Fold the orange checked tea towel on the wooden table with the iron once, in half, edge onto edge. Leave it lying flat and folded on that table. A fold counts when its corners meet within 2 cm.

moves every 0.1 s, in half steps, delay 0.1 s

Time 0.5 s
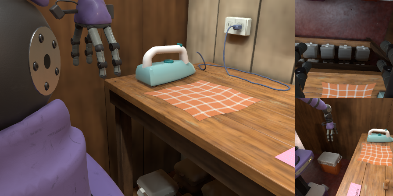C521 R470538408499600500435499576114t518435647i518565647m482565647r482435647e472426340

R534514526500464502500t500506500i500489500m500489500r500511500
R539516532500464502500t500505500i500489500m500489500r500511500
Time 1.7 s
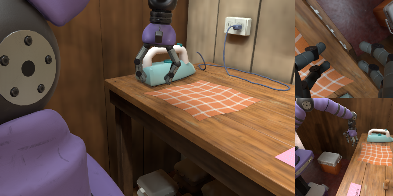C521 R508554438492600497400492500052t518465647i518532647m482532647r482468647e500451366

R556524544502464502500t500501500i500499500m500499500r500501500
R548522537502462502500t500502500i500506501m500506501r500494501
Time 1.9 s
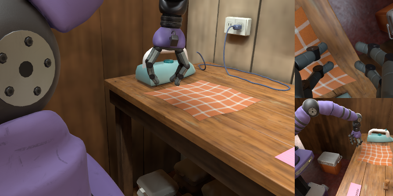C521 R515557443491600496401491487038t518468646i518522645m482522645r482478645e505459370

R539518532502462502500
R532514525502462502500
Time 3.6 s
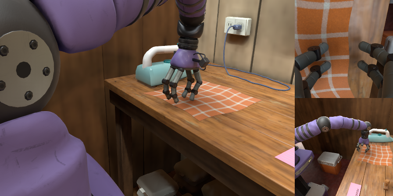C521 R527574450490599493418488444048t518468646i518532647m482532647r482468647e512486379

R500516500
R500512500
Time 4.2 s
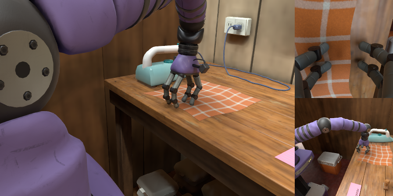C521 R527578450490599494418488444047t518469646i518532647m482532647r482469646e512487379

R466504476498504502500t500499501r500499501
R460504474498504502500e487460493
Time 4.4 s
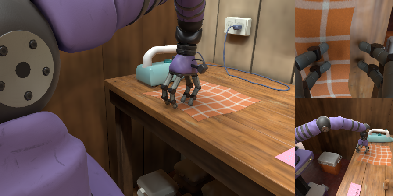C521 R525577449490599494418489444048t518468646i518532647m482532647r482468646e513484378

R453504471498504502500
R447506468498506502500t500501500
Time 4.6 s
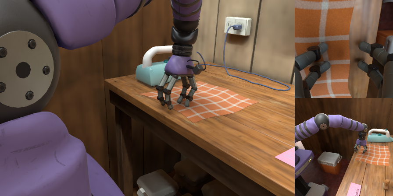C521 R521577446490599494417489445050t518467647i518532647m482532647r482467647e511479377

R449506469t500502500r500501500
R455506471498504502500
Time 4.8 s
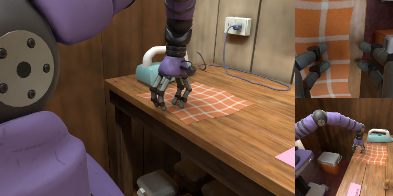C521 R516577443491599494416489447050t518466647i518532647m482532647r482467647e509474376

R462506476
R472504481t500502500r500502500
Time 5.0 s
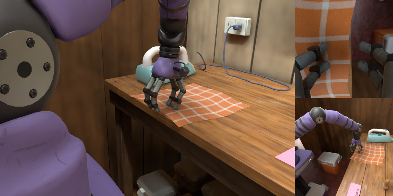C521 R511577441491599494415489448049t518467647i518532647m482532647r482467647e508470375

R481504488t500502499
R489504493
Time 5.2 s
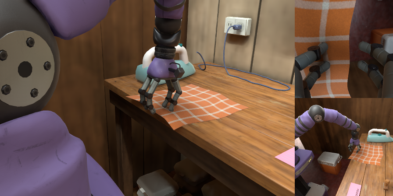C521 R509577439491599494415489449049t518467647i518532647m482532647r482467647e507468374

R494496497500502500500
R498488498505502494500
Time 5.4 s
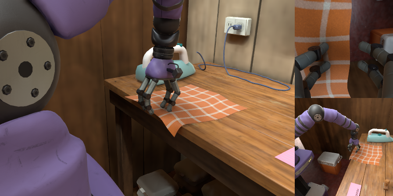C521 R508577438491599494415489449048t518469646i518532647m482532647r482468646e507468374

R499482494510500485500
R499480486512500479500t500499501
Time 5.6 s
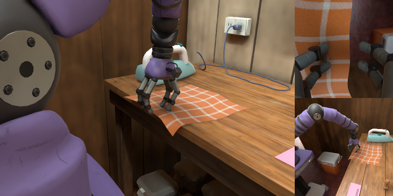C521 R507576438492600496414491449047t518469646i518532647m482532647r482468647e506466373

R500488478515500471500r500499500
R505496468517500468500t500499500
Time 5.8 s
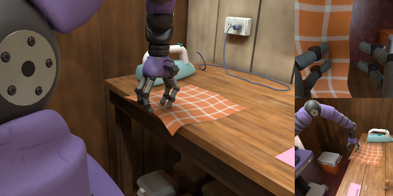C521 R508574437500600500414500449047t518469646i518532647m482532647r482469647e502460371

R504502462520500466500
R506508460520500466500
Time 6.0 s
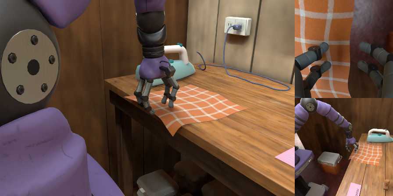C521 R508574434513599507415514450048t518468647i518532647m482532647r482468647e495454370

R506514464519500468500
R507518471519500470500
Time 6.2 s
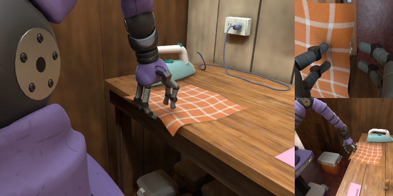C521 R510575429525596514418529451048t518468646i518532647m482532647r482468647e484450370

R504522476517500472500
R504520484513500473500
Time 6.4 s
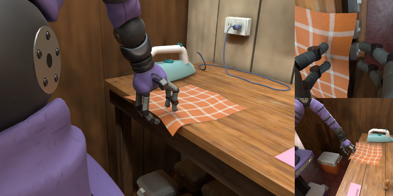C521 R511577426535591521422541454048t518468646i518532647m482532647r482468647e469450371

R503516492510500479500
R502512498507500487500
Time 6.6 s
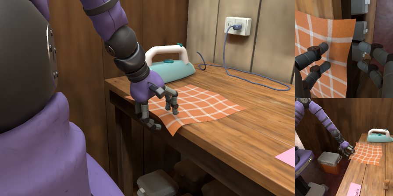C521 R511579424544586526426551456048t518468646i518532647m482532647r482468647e451456374

R502506500505500492500
hold
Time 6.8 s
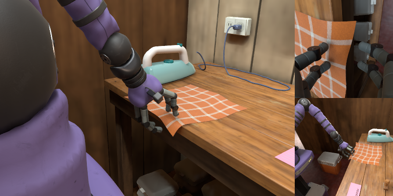C521 R512580424548583529429556457048t518468646i518532647m482532647r482468647e442462375

hold
hold
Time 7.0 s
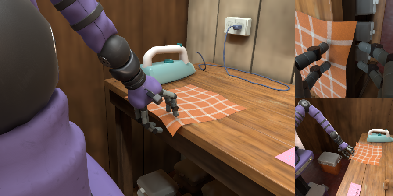C521 R512580424549582529429557458048t518468646i518532647m482532647r482468647e439464375

R502506500500502498500t500502500i500498500m500498500r500502500
R502510500t500505500i500495500m500495500r500505500
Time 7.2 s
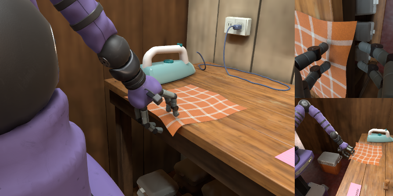C521 R512581424549582529430557458048t518468646i518532647m482532647r482468647e439464375

R504510502502502496500i500495500m500495500r500505500
R506506503505500494500t500505500i500495500m500495500r500505500
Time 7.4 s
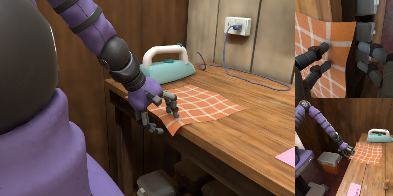C521 R512582424550582529430558459045t518470646i518530647m482530647r482469647e438466376

R506502503503500494500t500504500i500495500m500495500r500505500
R506496503502500496500t500504500i500495500m500495500r500505500
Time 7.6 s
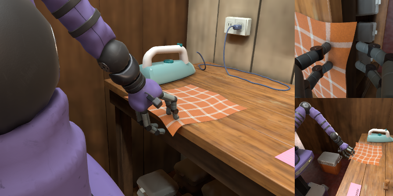C521 R513583425552580530431560460039t518473646i518527647m482527647r482472647e435469376

R506494503t500504500i500495500m500495500r500505500
R504494502t500504500i500495500m500495500r500505500
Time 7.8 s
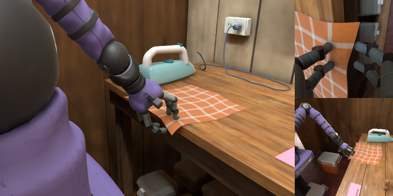C521 R513582425553579531432561460033t518475646i518524647m482524647r482475647e434470376

R506492503t500504500i500495500m500495500r500505500
R506490503t500504500i500495500m500495500r500505500
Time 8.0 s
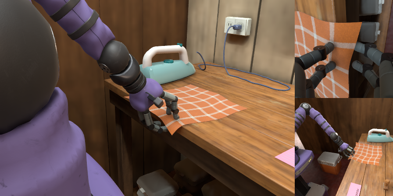C521 R514582425553579531432562460028t518478646i518521647m482521647r482478647e434470376

R506490503t500504500i500495500m500495500r500505500
R506488503t500504500i500495500m500495500r500505500
